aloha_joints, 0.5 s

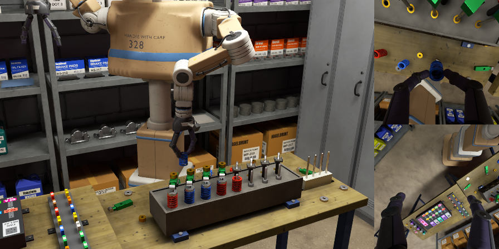R joints -12 146 31 111 -71 53 53, 312 -356 1362, 0 0 -100, 0 100 0, 126, tips 0 -74 146, 0 74 147. L joints 83 24 -113 104 -66 -13 -48, 328 194 981, 0 0 -100, 80 -60 0, 27, tips 0 22 145, 0 -21 146. Torso joints 703. Base. Camera 1574 528 1582, -91 -23 -35, -25 97 0
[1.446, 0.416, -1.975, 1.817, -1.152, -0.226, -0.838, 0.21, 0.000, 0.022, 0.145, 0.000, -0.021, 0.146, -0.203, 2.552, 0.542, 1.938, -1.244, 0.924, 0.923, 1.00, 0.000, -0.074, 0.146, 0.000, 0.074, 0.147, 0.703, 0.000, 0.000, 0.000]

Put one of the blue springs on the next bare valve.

[1.641, 0.767, -2.012, 1.925, -1.185, -0.090, -1.102, 0.10, 0.000, 0.006, 0.139, 0.000, 0.001, 0.137, -0.203, 2.553, 0.543, 1.938, -1.244, 0.924, 0.923, 1.00, 0.000, -0.074, 0.146, 0.000, 0.074, 0.147, 0.703, 0.000, 0.000, 0.000]
